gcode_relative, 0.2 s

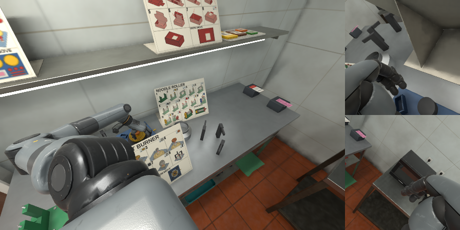R 510 -331 586, 0 0 -100, 100 0 0, 96, tips 17 -13 122, 29 106 123, 6 107 125, -18 107 121. L 236 588 112, -1 1 -100, -86 50 2, 61, tips 17 -8 123, 27 -86 125, 6 -86 125, -13 -41 66. Base. Head 54 43. Camera 98 67 768, 43 60 -68, 81 -58 0

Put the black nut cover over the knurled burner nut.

T2 G91 G1 X0.8 Y-14.4 Z-22.3 A-0.2 B-0.2 C1.6 S61.3
